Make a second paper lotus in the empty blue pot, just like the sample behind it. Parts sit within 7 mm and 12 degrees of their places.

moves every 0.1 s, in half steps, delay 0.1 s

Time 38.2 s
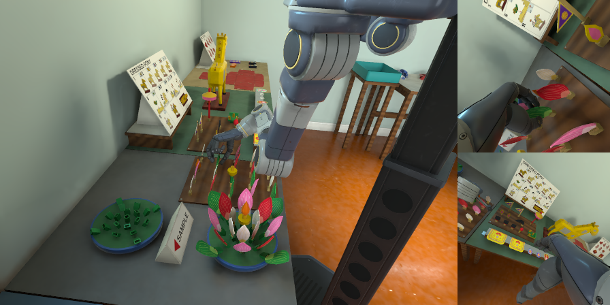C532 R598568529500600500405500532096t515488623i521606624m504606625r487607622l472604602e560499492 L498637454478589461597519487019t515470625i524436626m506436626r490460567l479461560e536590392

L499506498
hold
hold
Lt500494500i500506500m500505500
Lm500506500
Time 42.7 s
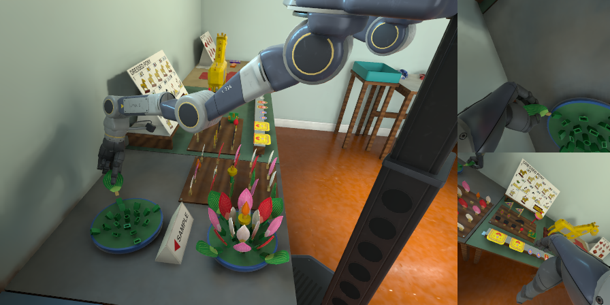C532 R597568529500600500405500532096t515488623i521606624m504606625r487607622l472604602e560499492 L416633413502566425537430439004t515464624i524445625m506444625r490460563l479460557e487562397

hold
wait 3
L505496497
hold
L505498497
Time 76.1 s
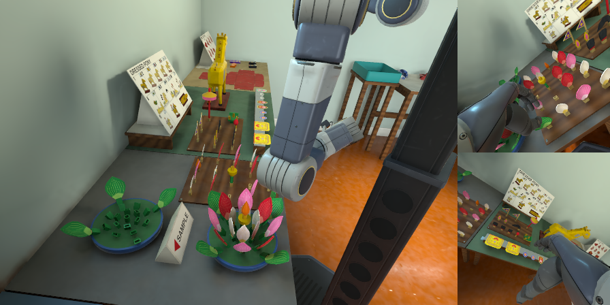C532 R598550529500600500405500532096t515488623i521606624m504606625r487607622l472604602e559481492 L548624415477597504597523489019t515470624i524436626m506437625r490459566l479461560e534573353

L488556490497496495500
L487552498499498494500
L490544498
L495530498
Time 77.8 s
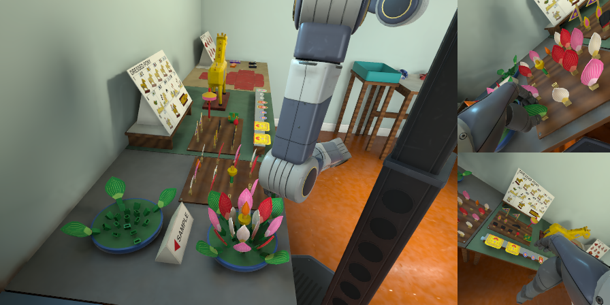C532 R598550529500600500405500532096t515488623i521606624m504606625r487607622l472604602e559481492 L545638414481598502598519491005t515465625i524445626m506445626r490459566l479461560e535573352

Lt500495499l500500497
Lm500502499r500500498
hold
L501496497
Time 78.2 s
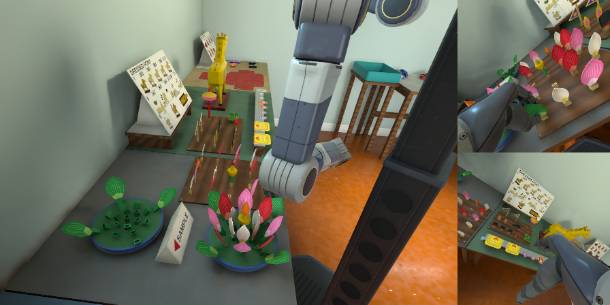C532 R597550529500600500405500532096t515488623i521606624m504606625r487607622l472604602e559481492 L545638414481598502598519491004t515464624i524445625m507444625r490459563l479461557e535573352

L501490497
L499478498
L499464498
L494444501501498497500
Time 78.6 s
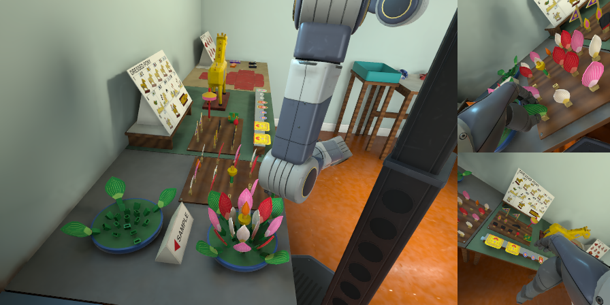C532 R597550529500600500405500532096t515488623i521606624m504606625r487607622l472604602e559481492 L545634414481598502598519491004t515464624i524445625m507444625r490459563l479461556e534573350

L485422506501494493500
L470410511501488488500
L455406513500484484500
L434420508499476478500
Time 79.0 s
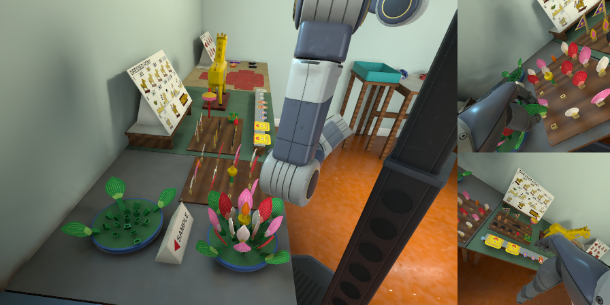C532 R598550529500600500405500532096t515488623i521606624m504606625r487607622l472604602e560481492 L540617416488599501599512497004t515464624i524446625m507444625r490459563l479461556e535572346

L414446500502466474500e521498489
L401474489506458472500
L392496476507452471500
L388508460510446472500
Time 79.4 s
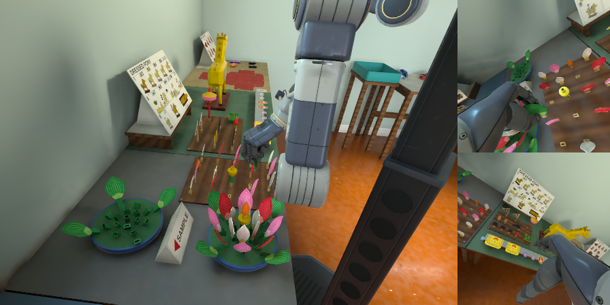C532 R597550529500600500405500532096t515488623i521606624m504606625r487607622l472604602e560481492 L518608415511599504595488529004t515463624i524446625m507444625r490459563l479461556e542571344

L393512448514442475500
L400512440516440478500
L405512433517438480500
L411514427517436482500
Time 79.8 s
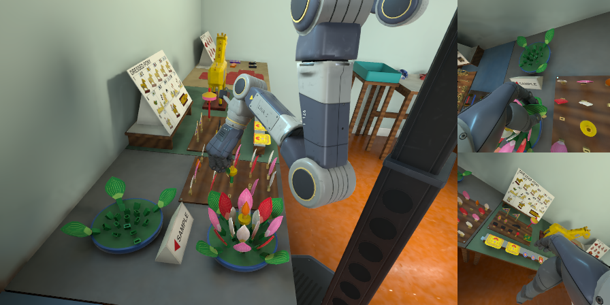C532 R597550529500600500405500532096t515488623i521606624m504606625r487607622l472604602e560481492 L498610405523595521573469561004t515463624i524446625m507444625r490459563l479461556e551572349

L418518423518434486500
L425520422518434491500
L431524421519436492500
L434526419520436494500
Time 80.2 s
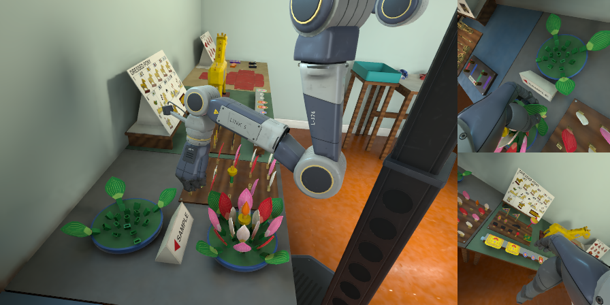C532 R597550529500600500405500532096t515488623i521606624m504606625r487607622l472604602e560481492 L478614387515587548527450582003t515463624i524446625m507444625r490459563l479461556e551575362

L440526416520434499500
L443526415519432501500
L447530413517434502500
L452532414515436503500e444496552
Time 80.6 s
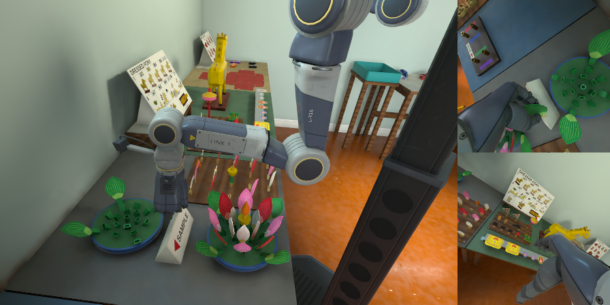C532 R597550529500600500405500532096t515488623i521606624m504606625r487607622l472604602e560481492 L464620369487578561485437576003t515463624i524446625m507444625r490459563l479461556e543576375

L460534417514440506500e442494544
L471538432512452505500e451494528
L481540456506468503500
L491532478501484502500
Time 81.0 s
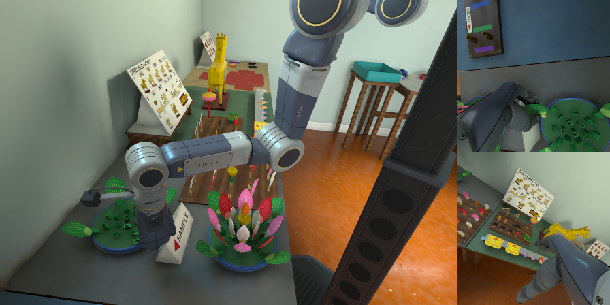C532 R597550529500600500405500532096t515488623i521606624m504606625r487607622l472604602e560481492 L456628355464571560462430561003t515463624i524446625m507444625r490459563l479461556e532574381

L498522492t502497499
L502510499
L503502501
L502500499
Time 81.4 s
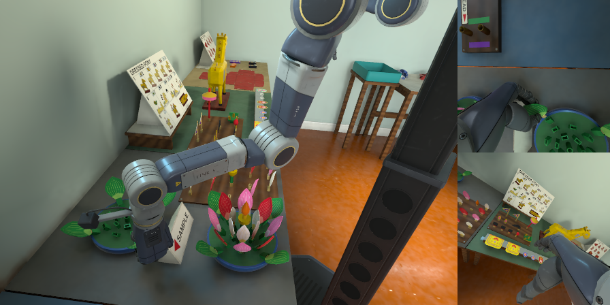C532 R597550528500600500405500532096t515488623i521606624m504606625r487607622l472604602e560481492 L455632354461571558460430559004t515464624i524446625m507445625r490459563l479461556e532574381

hold
hold
hold
L501502502502498504500
L500504504505496504500
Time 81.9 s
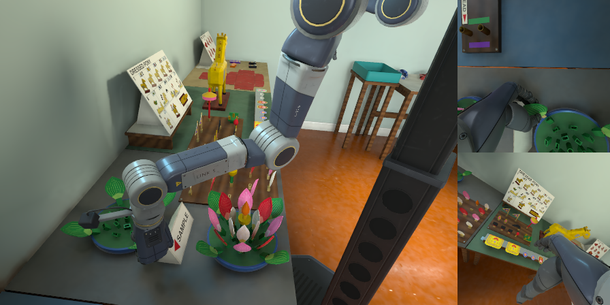C532 R597550528500600500405500532096t515488623i521606624m504606625r487607622l472604602e560481492 L455632354461571558460430559004t516464624i524446625m507445625r490459563l479461556e533574381

L498504505505498504500
L497506506
L497506506500500500500
L496506509
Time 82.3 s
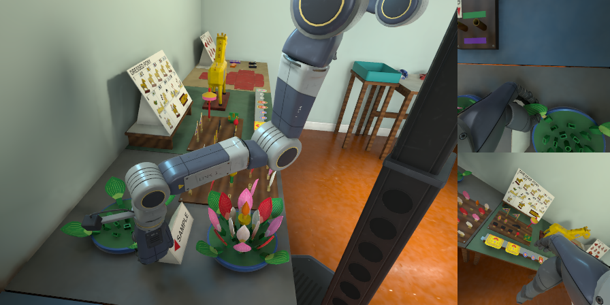C532 R597550528500600500405500532096t515488623i521606624m504606625r487607622l472604602e560481492 L455633355458569559461428557004t516464624i524446625m507445625r490459563l479461556e533574381

L494508510t500497499
L494508510
L497508506
L498506505
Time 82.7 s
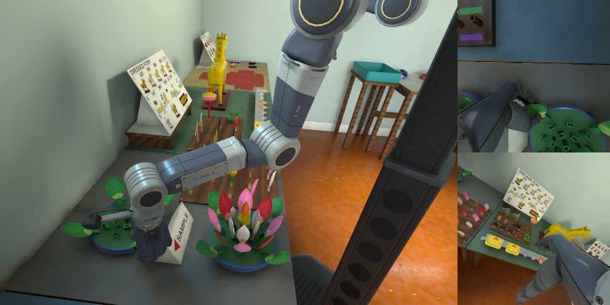C532 R597550529500600500405500532096t515488623i521606624m504606625r487607622l472604602e560481492 L453635358459569559461428557004t515464624i524446625m507445625r490459563l479461556e532574382

L499504503
L500500500
hold
hold
hold
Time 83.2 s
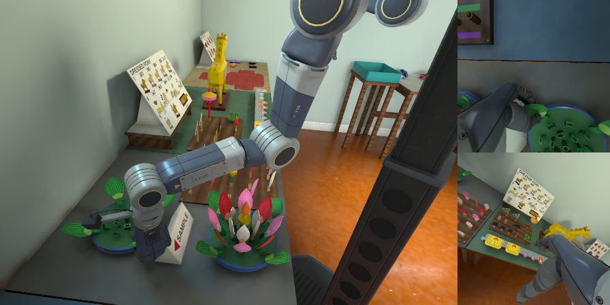C532 R597550528500600500405500532096t515488623i521606624m504606625r487607622l472604602e560481492 L453636358459569559461428557004t515464624i524446625m507445625r490459563l479461556e532574382

Lt500499500i500501500m500501500
Lt500501500i500499500m500499500
Lt500502500i500498500m500498500
Lt500503500i500496500m500496500
Lt500505500i500495500m500495500
Li500493500m500494500r500500502l500500501
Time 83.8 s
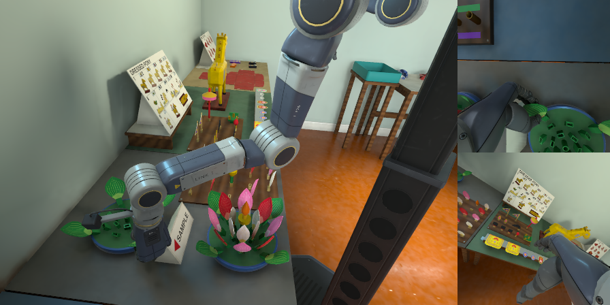C532 R597550528500600500405500532096t515488623i521606624m504606625r487607622l472604602e560481492 L453636358459569559461428557010t515467624i524442625m507442625r490459563l479461556e532574382

Ll500500502
Lr500500502
Lr500500502l500500502
hold
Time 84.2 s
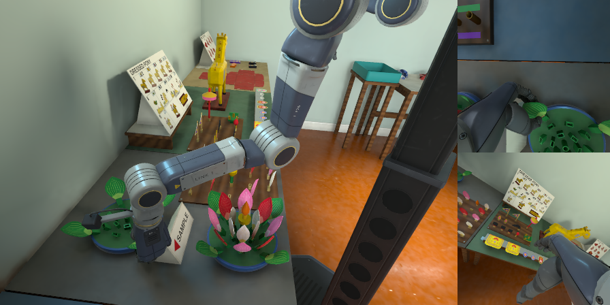C532 R597550528500600500405500532096t515488623i521606624m504606625r487607622l472604602e560481492 L453636358459569559461428557018t515470624i524436625m507437625r490460565l478461559e532574382

L505494493l501500501
L510486485
L516476475
L524466469
